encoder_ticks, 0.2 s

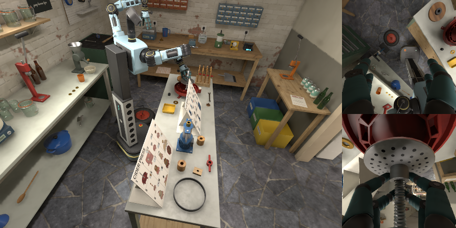R joints 106 31 -131 102 -103 96 -116, 470 -297 176, 6 -70 -71, 100 9 0, 31, tips 19 -23 131, 19 25 131, -19 6 126, -19 -6 126. L joints -4 140 35 97 -35 102 -58, 368 259 534, 0 0 -100, 0 -100 0, 112, tips 19 66 131, 19 -66 131, -19 -66 131, -19 66 131. Torso joints 811. Base. Camera -692 -1284 1022, 52 54 -66, 75 -66 6
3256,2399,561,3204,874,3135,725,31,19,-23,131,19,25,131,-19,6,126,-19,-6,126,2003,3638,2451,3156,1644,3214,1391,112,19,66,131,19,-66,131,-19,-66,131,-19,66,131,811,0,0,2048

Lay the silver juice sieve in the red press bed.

3185,2384,560,3167,832,3105,745,16,18,-8,127,20,1,122,-19,3,124,-19,-3,124,2004,3637,2451,3157,1644,3214,1391,112,19,66,131,19,-66,131,-19,-66,131,-19,66,131,811,0,0,2048
